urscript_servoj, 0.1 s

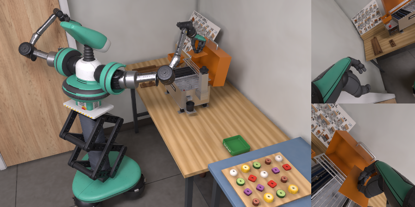R joints 109 67 -61 79 65 -97 27, 541 -490 414, 0 -2 -100, 91 -42 1, 9, tips 15 30 124, 24 53 125, 6 55 125, -10 43 56, -22 42 51. L joints 83 112 -30 121 122 -87 1, 310 372 417, 0 0 -100, -94 34 0, 41, tips 15 -19 124, 24 -74 126, 7 -75 125, -10 -40 66, -22 -39 60. Torso joints 227. Base. Camera -1053 -1298 1265, 66 48 -58, 57 -82 -4
servoj([1.9045, 1.1728, -1.0659, 1.3795, 1.1276, -1.6945, 0.4744]) # right
rq_move(231) # right
set_thumb([0.015, 0.030, 0.124]) # right
set_index([0.024, 0.053, 0.125]) # right
set_middle([0.006, 0.055, 0.125]) # right
set_ring([-0.010, 0.043, 0.056]) # right
set_little([-0.022, 0.042, 0.051]) # right
servoj([1.4400, 1.9630, -0.5166, 2.1061, 2.1292, -1.5196, 0.0260]) # left
rq_move(147) # left
set_thumb([0.015, -0.019, 0.124]) # left
set_index([0.024, -0.074, 0.126]) # left
set_middle([0.007, -0.075, 0.125]) # left
set_ring([-0.010, -0.040, 0.066]) # left
set_little([-0.022, -0.039, 0.060]) # left
set_torso([0.227])
set_base([0.000, 0.000, 0.0000])

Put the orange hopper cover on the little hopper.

servoj([1.9094, 1.0567, -1.0983, 1.3747, 1.0798, -1.7125, 0.6034]) # right
rq_move(255) # right
set_thumb([0.014, 0.045, 0.120]) # right
set_index([0.023, 0.049, 0.123]) # right
set_middle([0.005, 0.045, 0.120]) # right
set_little([-0.021, 0.042, 0.051]) # right
servoj([1.4411, 1.9626, -0.5111, 2.1032, 2.1321, -1.5241, 0.0265]) # left
set_index([0.024, -0.075, 0.126]) # left
set_ring([-0.010, -0.040, 0.065]) # left
set_little([-0.021, -0.039, 0.059]) # left
set_torso([0.226])
set_base([0.000, 0.000, 0.0002])
